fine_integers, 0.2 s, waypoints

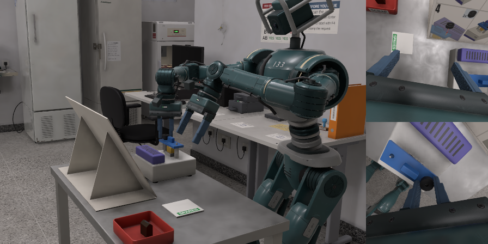R 512 -18 131, 1 0 -100, 93 -37 1, 27. L 495 225 192, 47 7 -88, 15 -99 1, 110. Base. Camera 820 1393 503, -25 -94 -22, -97 25 1
51162,-1793,13093,25962,17629,61,2708,49516,22487,19204,-30069,-2297,-7672,10961,0,0,0

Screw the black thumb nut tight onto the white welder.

51203,-1783,13059,26049,17483,77,3665,49523,22514,19093,-30069,-2296,-7667,10961,55,-43,-4
